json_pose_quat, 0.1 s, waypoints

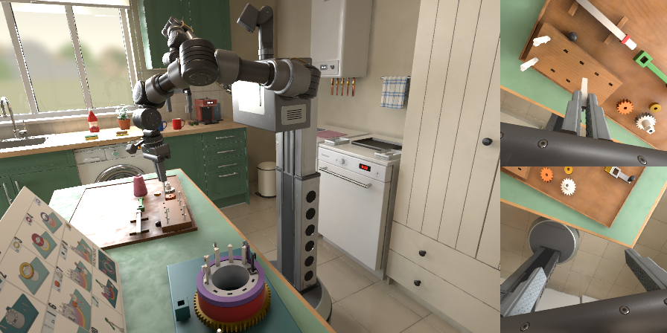R 372 -228 346, 0 0 -100, 50 -87 0, 110. L 549 83 151, -10 3 -99, 24 -97 -5, 8. Base. Camera 743 1053 482, -47 -83 -31, -86 50 -4
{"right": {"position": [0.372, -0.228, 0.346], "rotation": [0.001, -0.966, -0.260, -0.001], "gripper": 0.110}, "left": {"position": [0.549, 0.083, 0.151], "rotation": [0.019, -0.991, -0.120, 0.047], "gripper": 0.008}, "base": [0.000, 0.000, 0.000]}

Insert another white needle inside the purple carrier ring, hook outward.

{"right": {"rotation": [0.002, -0.967, -0.254, 0.001]}, "left": {"position": [0.553, 0.154, 0.162], "rotation": [0.029, -0.940, -0.340, 0.026], "gripper": 0.000}}
